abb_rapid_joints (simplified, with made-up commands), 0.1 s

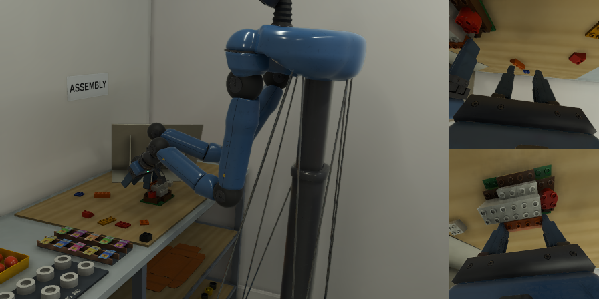R joints -21 20 90 -2 -105 21, 537 -46 74, 9 0 -100, 1 100 0, 63. L joints -14 0 114 0 -72 0, 553 97 118, 65 -16 -74, 24 97 0, 37. Torso joints 707. Base. Camera -324 1533 690, 32 -92 -25, -94 -34 6
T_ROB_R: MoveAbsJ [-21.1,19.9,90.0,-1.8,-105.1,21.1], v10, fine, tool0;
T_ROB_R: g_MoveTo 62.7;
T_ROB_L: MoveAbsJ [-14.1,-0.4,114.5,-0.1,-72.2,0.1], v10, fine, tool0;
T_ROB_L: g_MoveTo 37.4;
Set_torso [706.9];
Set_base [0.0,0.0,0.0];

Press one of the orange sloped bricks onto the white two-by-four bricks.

T_ROB_R: MoveAbsJ [-21.0,19.9,88.2,-1.8,-104.0,21.1], v80, fine, tool0;
T_ROB_R: g_MoveTo 52.7;
T_ROB_L: MoveAbsJ [-14.1,-0.1,114.2,-0.1,-72.2,0.1], v20, fine, tool0;
